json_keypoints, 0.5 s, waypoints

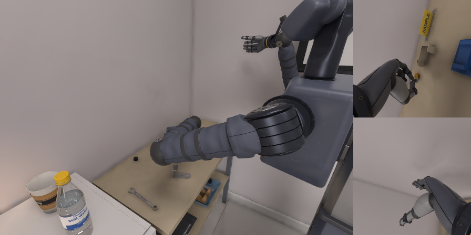R 495 -405 612, 95 30 6, 31 -91 -26, 96, tips 15 -12 123, 21 106 124, 4 106 125, -13 107 122, -28 104 102. L 611 88 78, 24 44 -86, -95 29 -11, 0, tips 17 -35 106, 19 -54 108, 6 -44 67, -10 -42 59, -22 -41 54. Base. Camera -45 624 603, 68 -62 -39, -67 -74 -1
{"right": {"points": [381.3, -441.8, 604.0, 477.5, -352.5, 627.1, 513.3, -458.5, 596.4], "thumb": [14.9, -12.0, 123.1], "index": [21.1, 105.6, 124.2], "middle": [3.9, 106.3, 125.3], "ring": [-12.5, 106.7, 121.6], "little": [-28.2, 104.4, 102.2]}, "left": {"points": [583.2, 34.4, 181.6, 602.0, 90.6, 76.7, 621.0, 84.9, 79.0], "thumb": [17.3, -35.4, 105.8], "index": [19.0, -53.8, 107.6], "middle": [6.3, -43.7, 66.5], "ring": [-9.6, -41.7, 59.1], "little": [-21.5, -41.0, 53.6]}, "base": [0.0, 0.0, 0.000]}

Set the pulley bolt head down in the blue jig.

{"right": {"points": [381.2, -442.0, 603.9, 477.4, -352.7, 627.0, 513.2, -458.7, 596.4]}, "left": {"points": [491.0, -62.5, 175.7, 523.9, -13.3, 70.9, 540.7, -23.9, 73.1], "thumb": [17.9, -37.9, 104.8], "index": [19.5, -50.9, 106.0], "ring": [-9.7, -41.1, 59.4], "little": [-21.3, -41.0, 53.5]}}
